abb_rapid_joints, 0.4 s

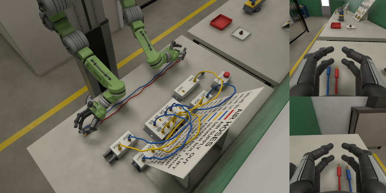R joints -1 -36 91 20 77 104 -18, 429 -426 87, 0 -94 -34, -100 0 0, 20, tips 18 -18 147, 18 18 147, -18 18 147, -18 -18 147. L joints -19 -29 79 30 64 133 -32, 421 313 90, -1 94 -34, 100 2 0, 19, tips 18 18 147, 18 -17 146, -18 -17 146, -18 19 147. Torso joints 754. Base. Camera 931 -476 939, -41 38 -83, 69 72 -1
T_ROB_R: MoveAbsJ [-1.3,-35.6,91.0,19.5,77.3,103.6,-17.9], vmax, fine, tool0;
T_ROB_R: g_MoveTo 19.9;
T_ROB_R: Set_thumb [18.4,-18.1,146.7];
T_ROB_R: Set_index [18.4,17.9,146.7];
T_ROB_R: Set_middle [-18.4,17.5,146.6];
T_ROB_R: Set_ring [-18.4,-17.7,146.6];
T_ROB_L: MoveAbsJ [-19.4,-29.4,79.2,30.5,64.4,133.3,-32.4], vmax, fine, tool0;
T_ROB_L: g_MoveTo 19.1;
T_ROB_L: Set_thumb [18.3,17.6,147.0];
T_ROB_L: Set_index [18.4,-17.5,146.4];
T_ROB_L: Set_middle [-18.4,-17.4,146.3];
T_ROB_L: Set_ring [-18.4,18.5,146.8];
Set_torso [754.4];
Set_base [0.0,0.0,0.0];

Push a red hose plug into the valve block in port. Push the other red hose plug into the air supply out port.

T_ROB_R: MoveAbsJ [-4.0,-37.7,87.8,24.1,77.6,102.4,-17.0], vmax, fine, tool0;
T_ROB_R: g_MoveTo 19.7;
T_ROB_R: Set_thumb [18.4,-18.3,146.8];
T_ROB_R: Set_index [18.4,17.7,146.9];
T_ROB_R: Set_middle [-18.4,17.8,146.7];
T_ROB_R: Set_ring [-18.4,-18.0,146.7];
T_ROB_L: MoveAbsJ [-21.5,-29.4,79.1,27.2,67.0,130.4,-27.6], vmax, fine, tool0;
T_ROB_L: g_MoveTo 19.2;
T_ROB_L: Set_index [18.4,-17.8,146.4];
T_ROB_L: Set_middle [-18.4,-17.7,146.4];
T_ROB_L: Set_ring [-18.4,17.8,146.0];
Set_torso [749.7];
